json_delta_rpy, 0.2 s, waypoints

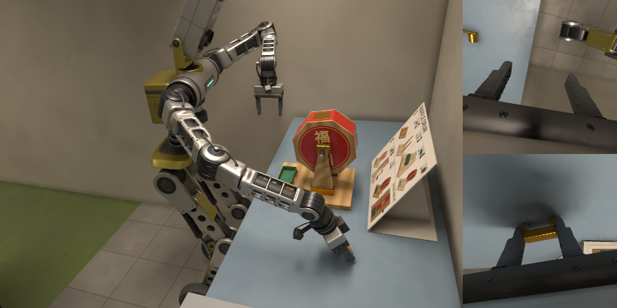R 606 -446 18, 47 18 -87, -35 94 0, 43. L 310 129 198, -2 0 -100, -99 11 2, 78. Base. Camera 546 -1263 808, -25 83 -49, 97 23 -11

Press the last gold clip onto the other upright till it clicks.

{"right": {"position": {"x": -0.2, "y": 0.0, "z": 0.0}, "rotation": {"roll": 0.0, "pitch": 0.1, "yaw": 0.0}, "grip": 0.30}, "base": {"forward": 0.1, "left": 0.0, "turn_left": 0.0}}
